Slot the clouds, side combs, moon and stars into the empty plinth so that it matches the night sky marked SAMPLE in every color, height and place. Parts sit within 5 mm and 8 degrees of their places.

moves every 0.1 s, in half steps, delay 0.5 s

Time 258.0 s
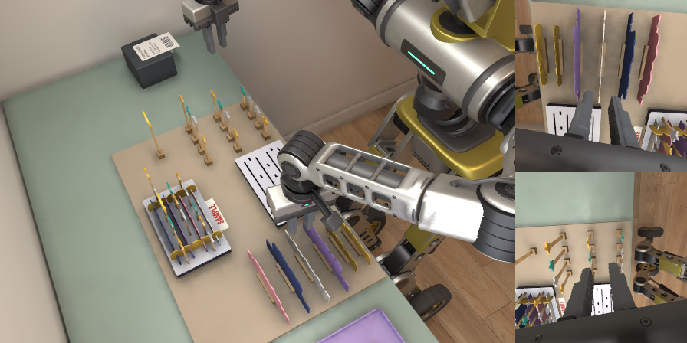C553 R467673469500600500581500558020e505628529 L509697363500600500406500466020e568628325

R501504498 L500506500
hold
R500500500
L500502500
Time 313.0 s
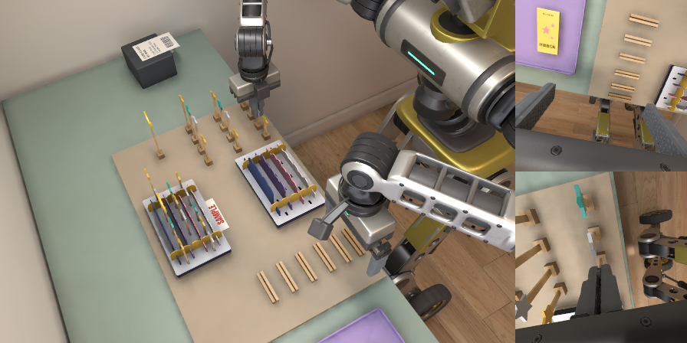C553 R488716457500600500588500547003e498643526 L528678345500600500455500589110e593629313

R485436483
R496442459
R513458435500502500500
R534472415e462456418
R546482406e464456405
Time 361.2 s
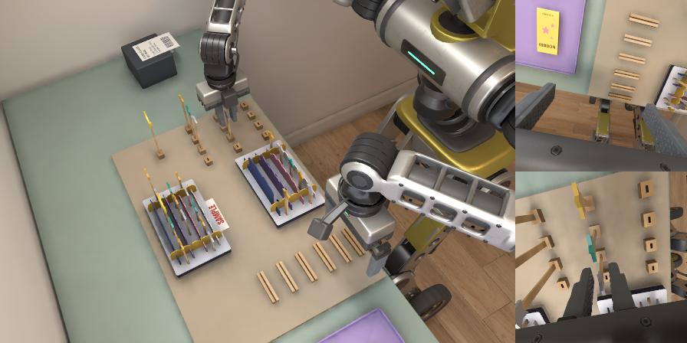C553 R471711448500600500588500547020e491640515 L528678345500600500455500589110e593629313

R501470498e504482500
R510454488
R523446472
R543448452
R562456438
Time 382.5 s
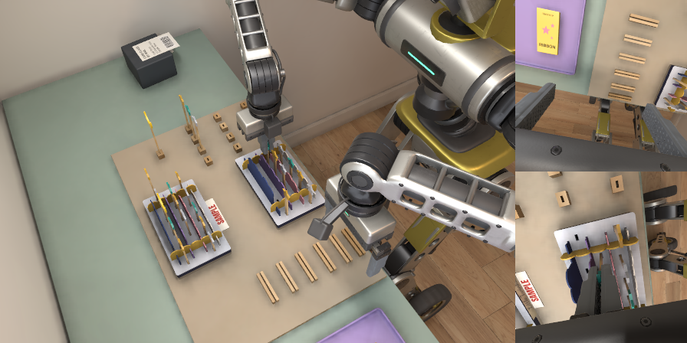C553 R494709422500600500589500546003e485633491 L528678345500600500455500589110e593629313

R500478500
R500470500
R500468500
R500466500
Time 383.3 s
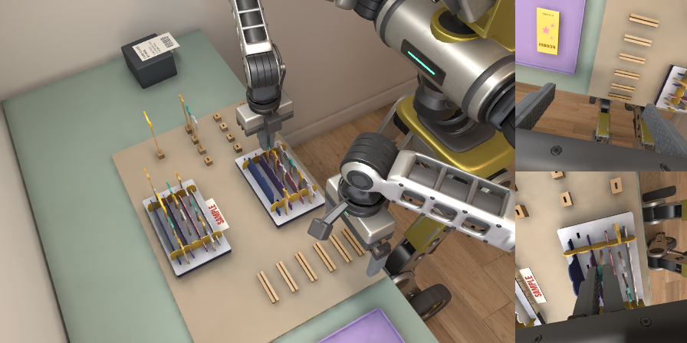C553 R494704422500600500589500546006e486631491 L528678345500600500455500589110e593629313

R424472544
R414478549e510504540
R411480550
R412480548
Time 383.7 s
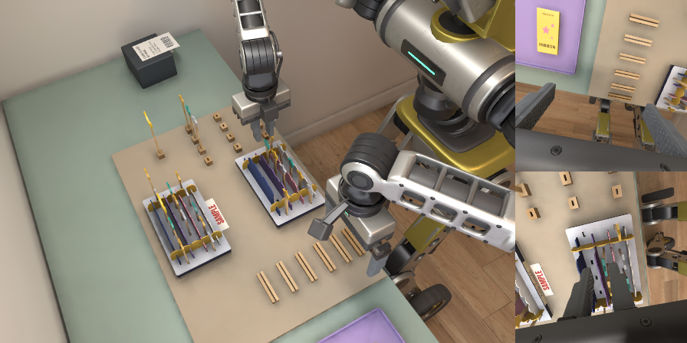C553 R491696423500600500589500546020e487628493 L528678345500600500455500589110e593629313

R414484549
R416490548
R422498543
R439516535
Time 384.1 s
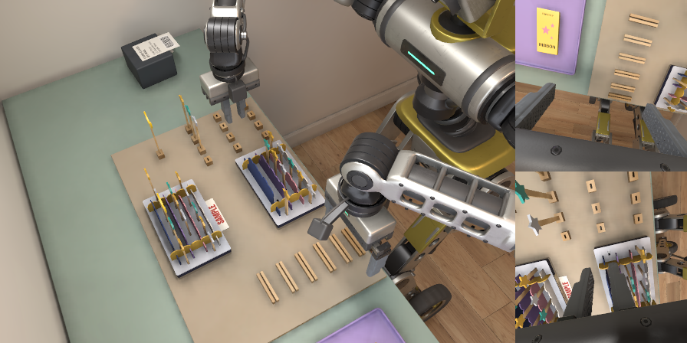C553 R475690432500600500589500546020e489629502 L528678345500600500455500589110e593629313

R459532523
R478532512
R493526503
hold
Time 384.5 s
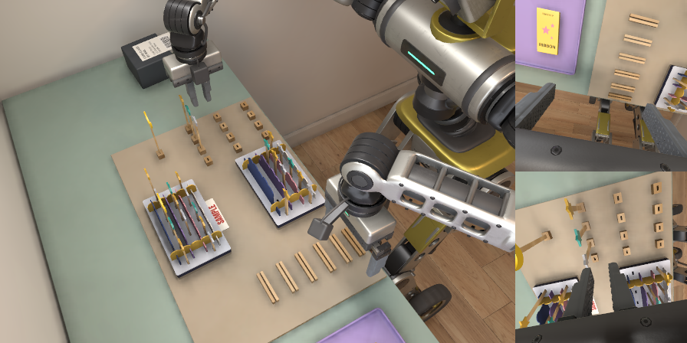C553 R456687443500600500589500546020e490631507 L528678345500600500455500589110e593629313

hold
R500500500
hold
R500502500
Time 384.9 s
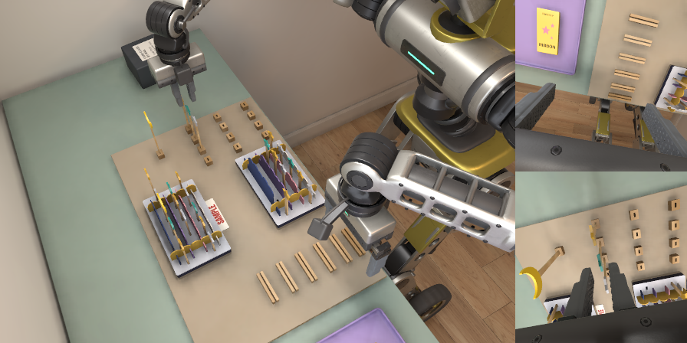C553 R448693447500600500589500546020e489634507 L528678345500600500455500589110e593629313

R500512500e499496497
R499524502
R497538501
R499546502
R500538500
R500526500
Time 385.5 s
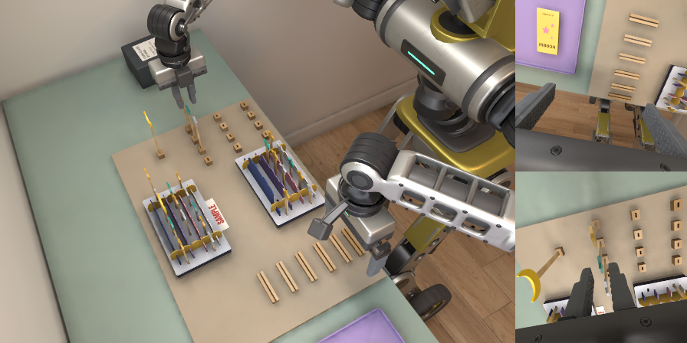C553 R449694447500600500589500546020e489635507 L528678345500600500455500589110e593629313

R500514500
R500506500
hold
R500500500500500500480
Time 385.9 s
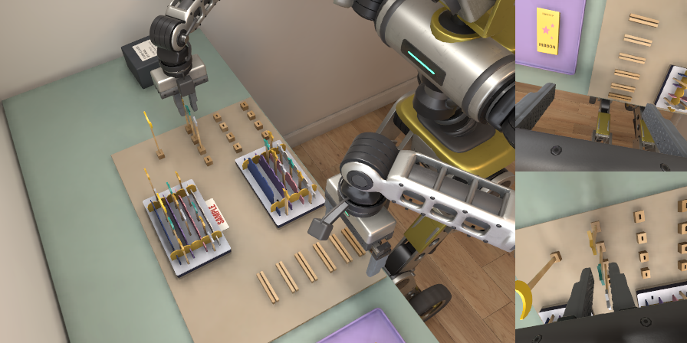C553 R448701447500600500589500546020e488637507 L528678345500600500455500589110e593629313

hold
hold
hold
R500498500
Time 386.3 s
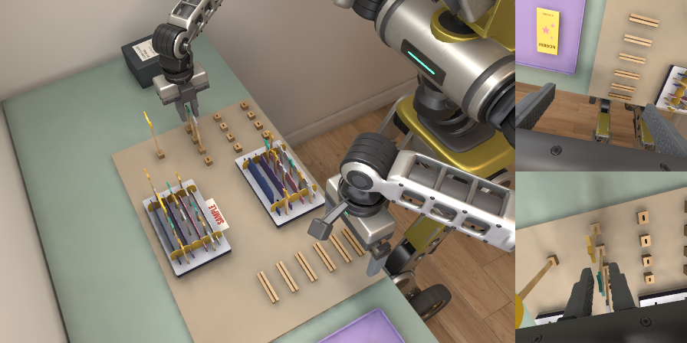C553 R448705447500600500589500546020e488638507 L528678345500600500455500589110e593629313

R500486500
R503468499
R515444495
R531428489
R550426478
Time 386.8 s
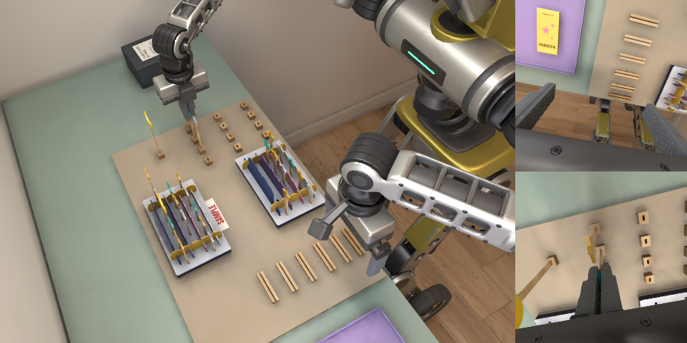C553 R448705447500600500589500546003e488638507 L528678345500600500455500589110e593629313

R567434462e509464494
R576452445e502464475
R578470431e496470462
R578480424e492476450
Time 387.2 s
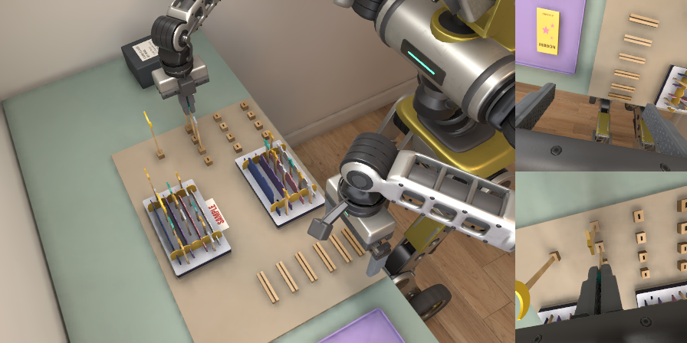C553 R450698447500600500589500546003e489636507 L528678345500600500455500589110e593629313

R577484421e494476444
R577484421e495474437
R575486420e498474432
R573498421e500480426
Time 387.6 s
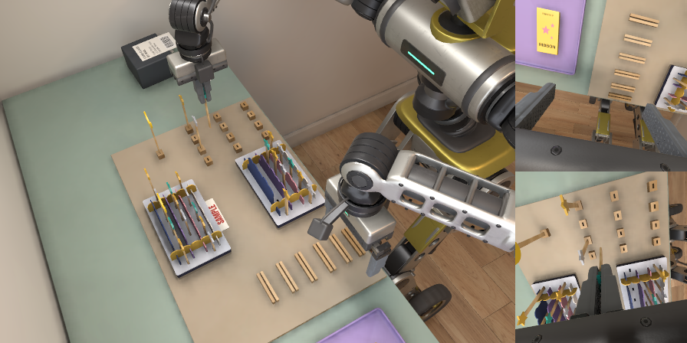C553 R463685439499600500589501546003e490629506 L528678345500600500455500589110e593629313

R568512420e501488422
R557538423e499504421
R543562430e498518422
R529570445
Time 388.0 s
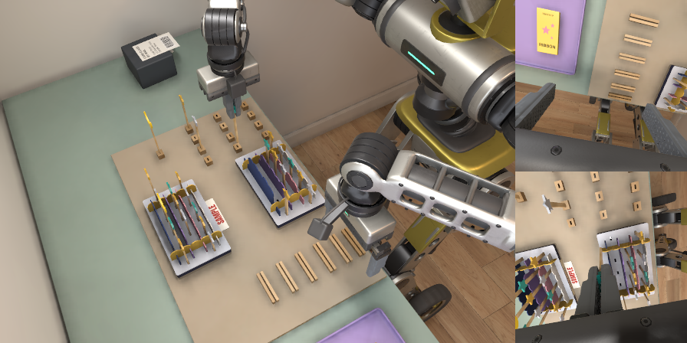C553 R480681422500600500589500546003e489623494 L528678345500600500455500589110e593629313

R519562460
R509548479
R502532494
R500516500
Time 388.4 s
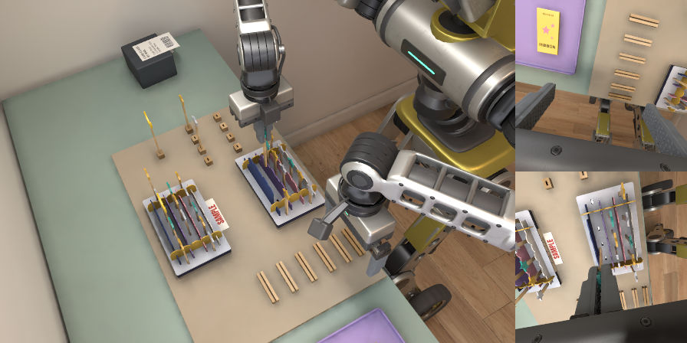C553 R494683405500600500589500546003e489621477 L528678345500600500455500589110e593629313

hold
hold
hold
R497504501
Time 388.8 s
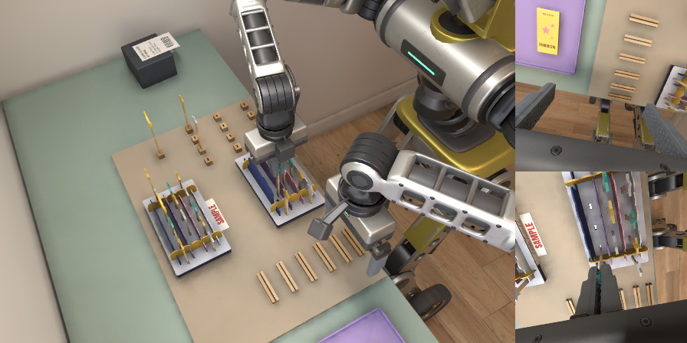C553 R499697396500600500589500546003e488626466 L528678345500600500455500589110e593629313

R497506501
R497508501
R500506500
R505504503
R508504503
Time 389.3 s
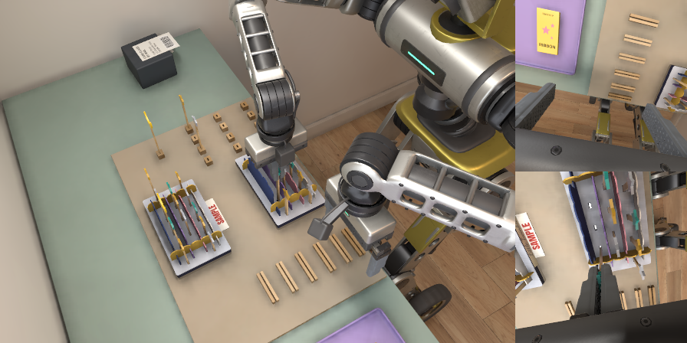C553 R499699396500600500589500546003e488627466 L528678345500600500455500589110e593629313

R498504499
R489502495
R492502497
R502502501
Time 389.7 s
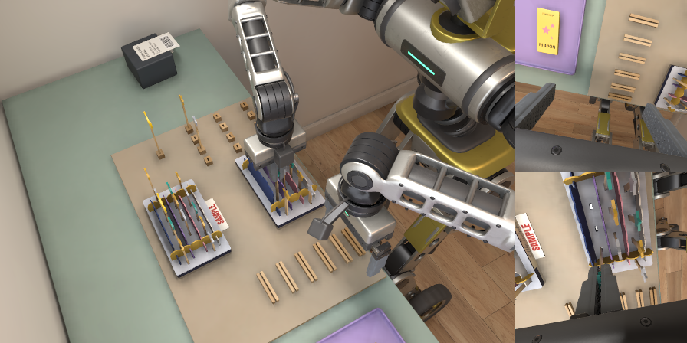C553 R498700396500600500589500546003e488628466 L528678345500600500455500589110e593629313

R503502502
hold
hold
R500506500
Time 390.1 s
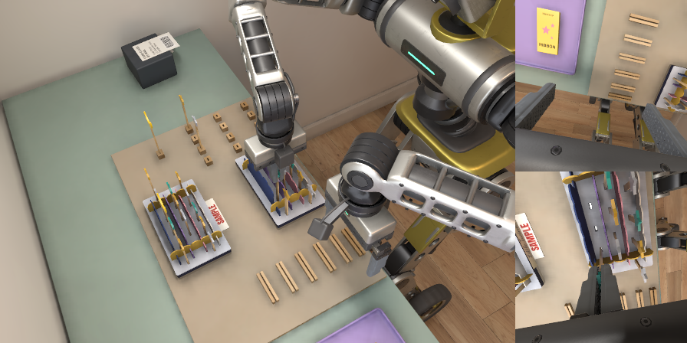C553 R498701396500600500589500546003e488628465 L528678345500600500455500589110e593629313

R500510500
R500510500
R500506500
hold
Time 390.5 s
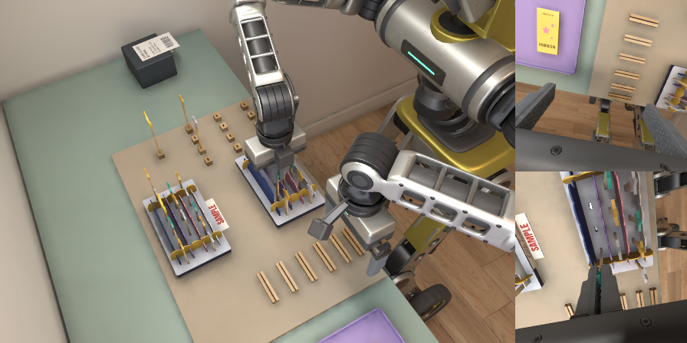C553 R499701396500600500589500546003e488628466 L528678345500600500455500589110e593629313

R500502500500500500510
R500500500500500500505
R500498500
R500488500
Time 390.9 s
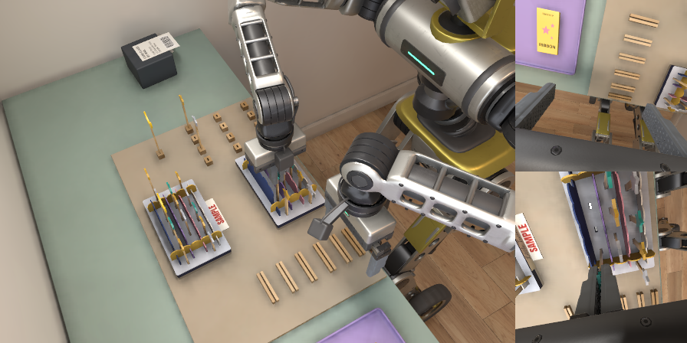C553 R498702396500600500589500546003e487629465 L528678345500600500455500589110e593629313

R500476500
R500468500
R500464500
R500462500
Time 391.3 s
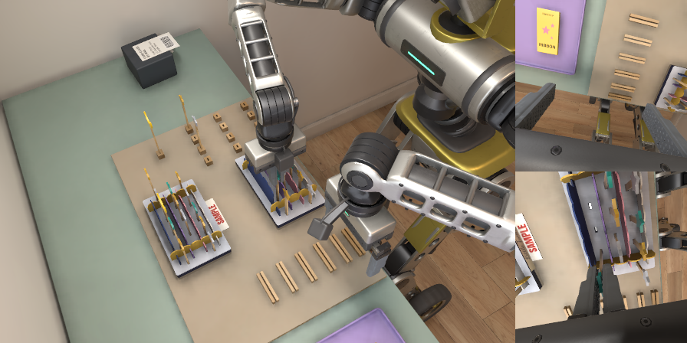C553 R498703396500600500589500546006e487629465 L528678345500600500455500589110e593629313

R495462504500500500514
R478458519
R459458538e501482543
R440472556e496490562
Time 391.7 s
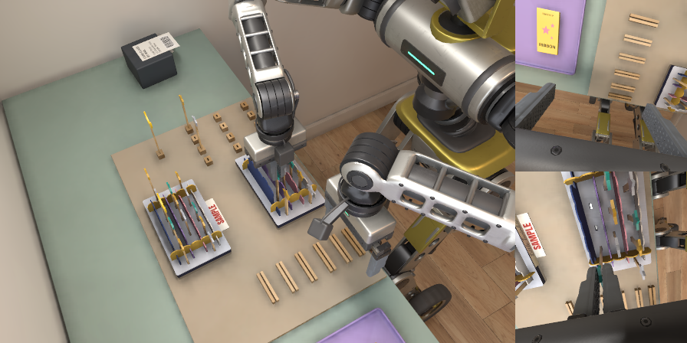C553 R499697396500600500589500546006e488627466 L528678345500600500455500589110e593629313

R426486571e493504569
R418496576e493516574
R417500577e497516567
R417500577
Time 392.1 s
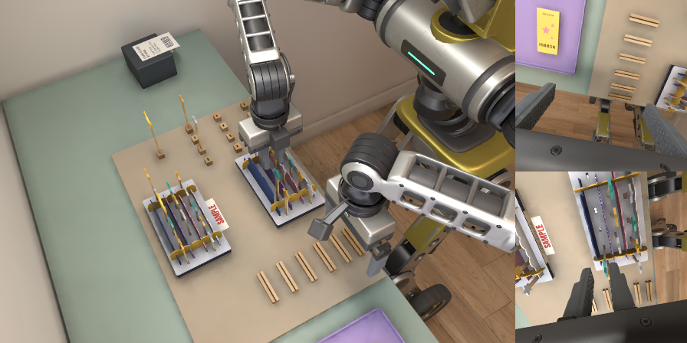C553 R495689399500600500589500546020e489624469 L528678345500600500455500589110e593629313

R418500576
R418504576
R423510572
R436522559
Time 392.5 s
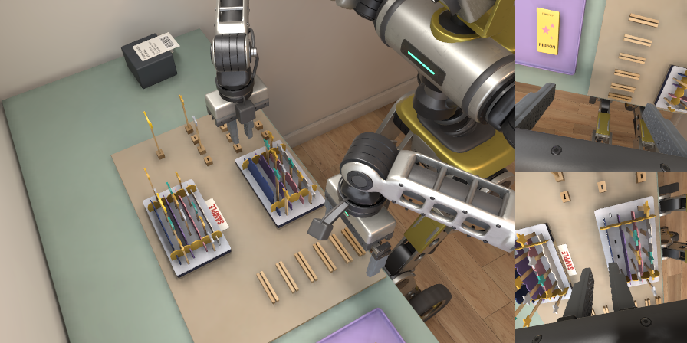C553 R479686414500600500589500546020e487624484 L528678345500600500455500589110e593629313

R454534542
R473534523
R492528509
R500516500
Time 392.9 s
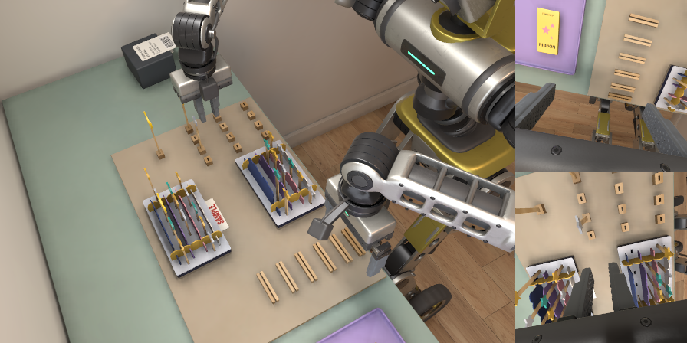C553 R461686430500600500589500546020e488628497 L528678345500600500455500589110e593629313

hold
hold
hold
R499510502e499496497
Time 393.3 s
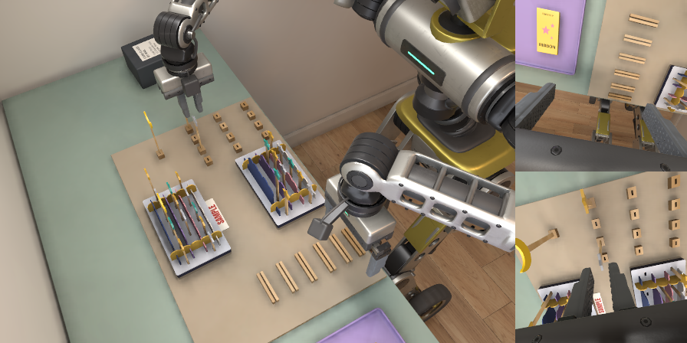C553 R453693438500600500589500546020e487633502 L528678345500600500455500589110e593629313

R499524502
R499538502
R499546502
R500540500
R500526500
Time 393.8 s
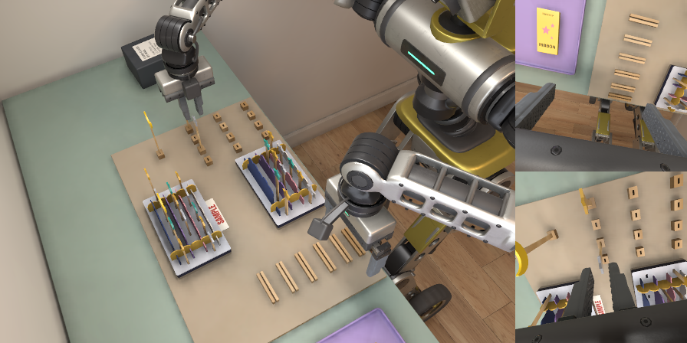C553 R453694438500600500589500546020e487634502 L528678345500600500455500589110e593629313

R500512500
R500506500
hold
hold
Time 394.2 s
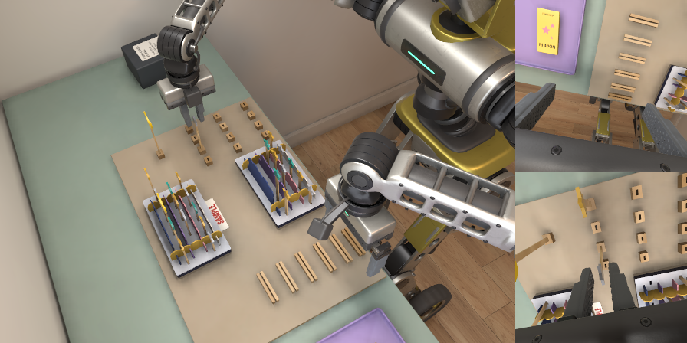C553 R453701438500600500589500546020e487636501 L528678345500600500455500589110e593629313

R500500500500500500480
hold
hold
hold
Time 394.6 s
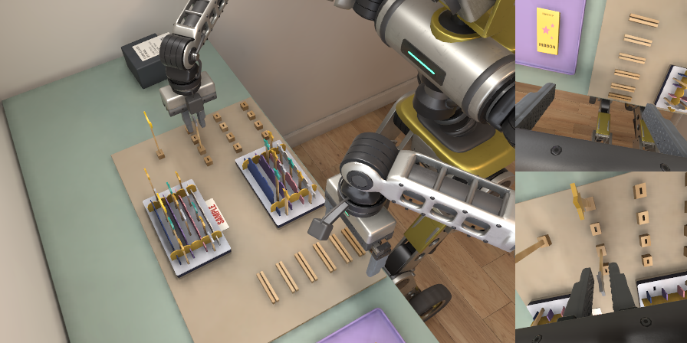C553 R453705438500600500589500546020e486637501 L528678345500600500455500589110e593629313

R500498500
R500486500
R501472498
R511454490
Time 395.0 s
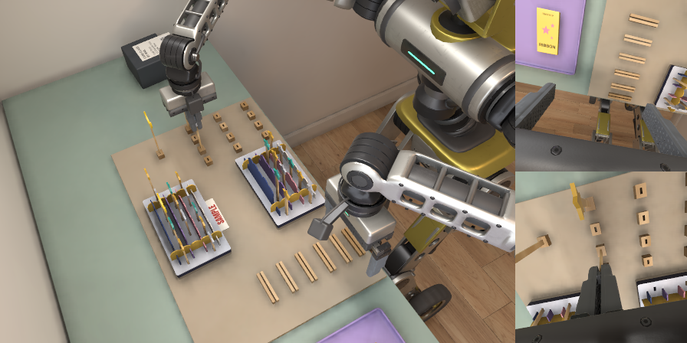C553 R453705438500600500589500546003e486637501 L528678345500600500455500589110e593629313

R525444483
R543438471
R559438460e506462483
R572446451
R577454447
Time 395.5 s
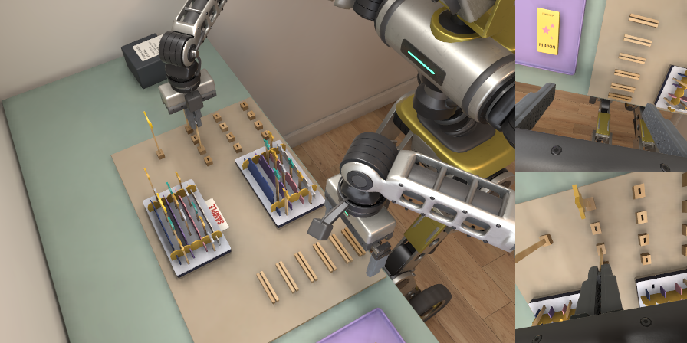C553 R453702438500600500589500546003e487636501 L528678345500600500455500589110e593629313

R581464445
R581474445
R577486447
R567500455e503482459
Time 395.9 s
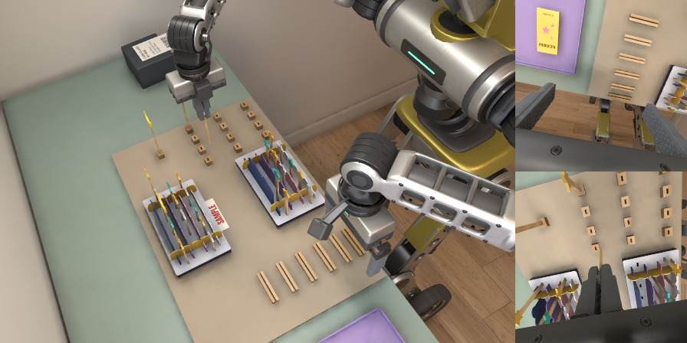C553 R461689432500600500589500546003e488630500 L528678345500600500455500589110e593629313

R546532470e499496468
R524560482
R510572492
R502566497
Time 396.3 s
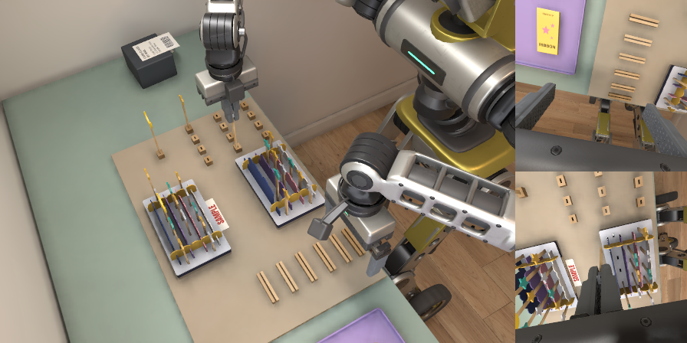C553 R479681421499600500589500546003e488624492 L528678345500600500455500589110e593629313

R500548500
R499530502
R499514502
hold
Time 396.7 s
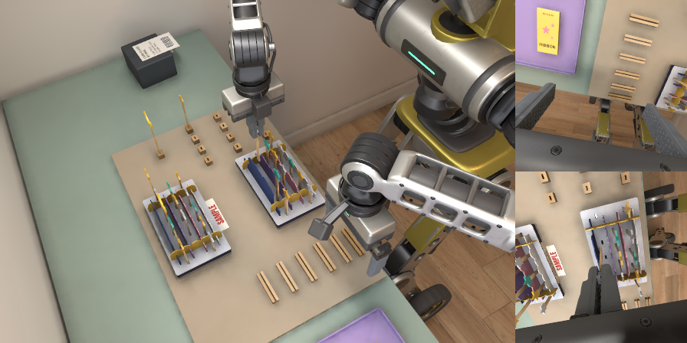C553 R489687414500600500589500546003e488623485 L528678345500600500455500589110e593629313

hold
R501504498
R501508498
R501508498
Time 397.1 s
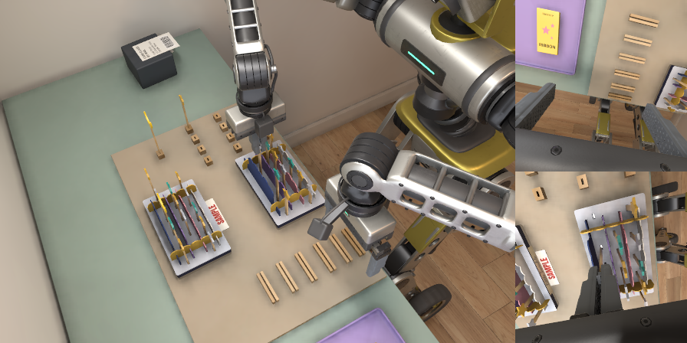C553 R490698413500600500589500546003e486628484 L528678345500600500455500589110e593629313

R502506501
R505504503
R507502504
R498504499
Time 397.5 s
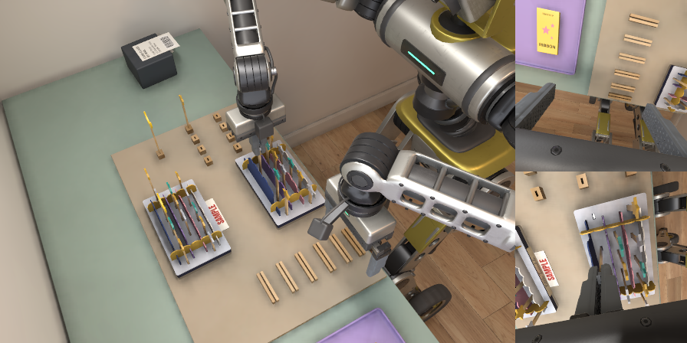C553 R490699413500600500589500546003e486628484 L528678345500600500455500589110e593629313

R489502495
R493502496
R502502501
hold
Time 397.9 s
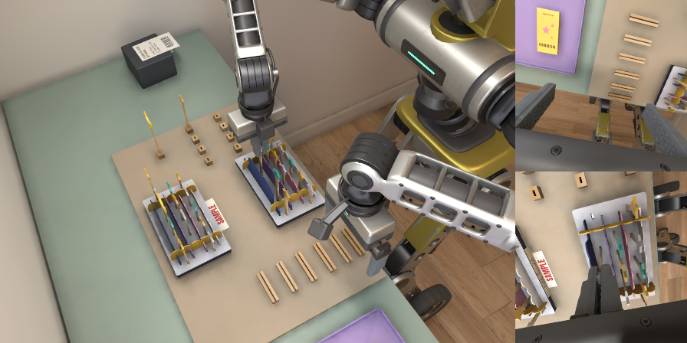C553 R490700413499600500589501546003e486629484 L528678345500600500455500589110e593629313

hold
hold
R500506500
R500510500
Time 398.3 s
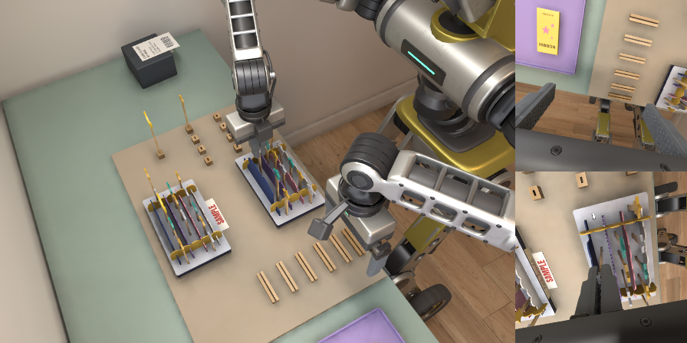C553 R489701413500600501589499546003e486629483 L528678345500600500455500589110e593629313

R500510500
R500506500
hold
R500502500500500500510
R500500500500500500505
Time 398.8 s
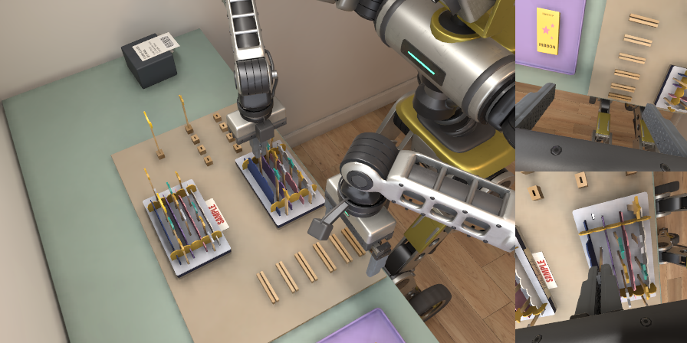C553 R490701413500600500589500546003e485630484 L528678345500600500455500589110e593629313

R500498500
R500488500
R500476500
R500468500
